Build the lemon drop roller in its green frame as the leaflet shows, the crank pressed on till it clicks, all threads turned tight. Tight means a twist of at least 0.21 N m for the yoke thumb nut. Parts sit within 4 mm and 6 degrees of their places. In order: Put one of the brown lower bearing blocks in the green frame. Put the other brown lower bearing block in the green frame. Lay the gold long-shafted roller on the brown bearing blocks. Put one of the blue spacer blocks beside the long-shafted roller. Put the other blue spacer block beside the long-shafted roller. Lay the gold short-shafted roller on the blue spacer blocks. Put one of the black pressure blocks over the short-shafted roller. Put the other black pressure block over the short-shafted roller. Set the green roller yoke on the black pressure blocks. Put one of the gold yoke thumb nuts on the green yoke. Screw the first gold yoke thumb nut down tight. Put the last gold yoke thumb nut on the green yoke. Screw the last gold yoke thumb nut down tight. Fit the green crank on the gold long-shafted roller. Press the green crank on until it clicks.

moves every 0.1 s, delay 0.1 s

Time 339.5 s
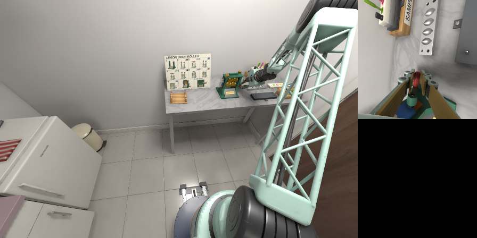C550 R645674500492576564510565424021e617520377

R502505481
R502502485
R501501490
hold
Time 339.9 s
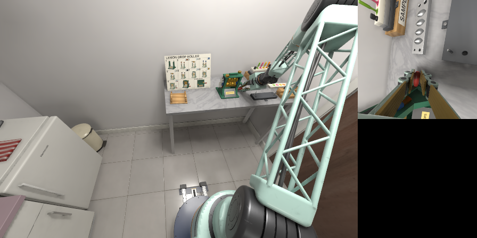C550 R646675494491577564510564424021e618519375

hold
hold
R501500500500500500511
hold
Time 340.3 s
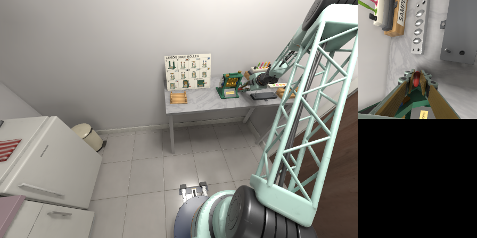C550 R646675494491577563510564424021e618518375

hold
R500500500
hold
hold
hold
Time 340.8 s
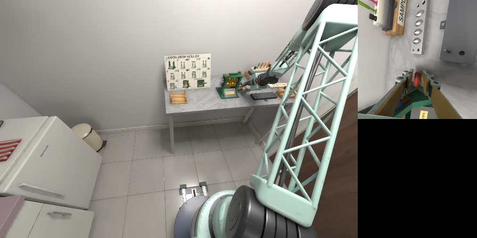C550 R646675494491577563510564424032e618518375

R500494497
R501486493
R502475486
R501468482
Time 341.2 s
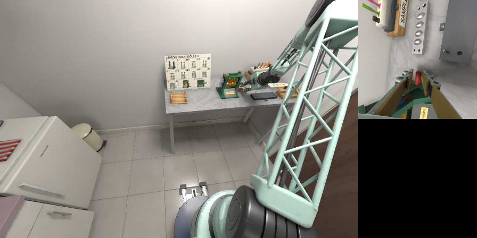C550 R646670491492577564510564424032e618513371

R499465479
R498466479
R499468480
R499469481
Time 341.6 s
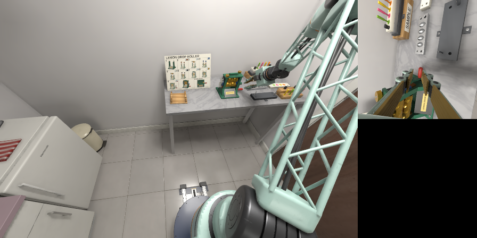C550 R646655482492576564510565424032e615500362

R498475484
R498481488
R499488492
R499492495
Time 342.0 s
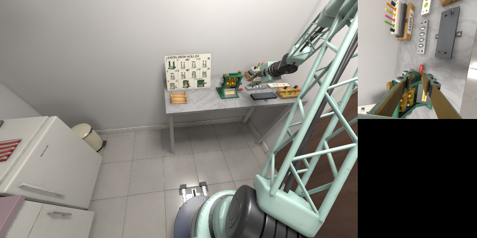C550 R646645476492577564510564424032e613492355

R499496498
hold
hold
hold
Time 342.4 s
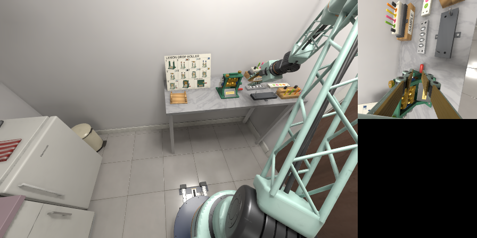C550 R646644476492577564510564424032e613491355

hold
hold
hold
hold
